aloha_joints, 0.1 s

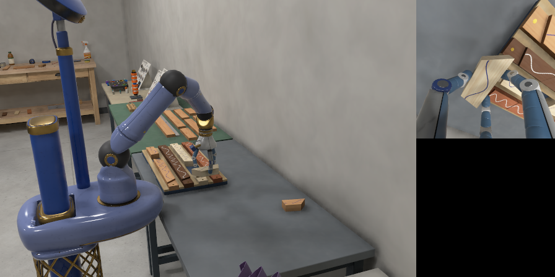R joints 19 39 54 109 -39 53 -40, 464 161 107, 0 0 -100, -6 100 0, 60, tips 0 -37 151, 33 20 151, -33 20 151. Torso joints 583. Base. Camera -59 -1449 807, 30 90 -32, 95 -33 -3
[0.336, 0.676, 0.939, 1.905, -0.685, 0.924, -0.693, 0.42, 0.000, -0.037, 0.151, 0.033, 0.020, 0.151, -0.033, 0.020, 0.151, 0.583, 0.000, 0.000, 0.000]

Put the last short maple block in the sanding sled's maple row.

[0.243, 0.755, 0.993, 1.847, -0.763, 0.982, -0.929, 0.32, 0.000, -0.032, 0.150, 0.032, 0.017, 0.151, -0.030, 0.017, 0.150, 0.583, 0.000, 0.000, 0.000]
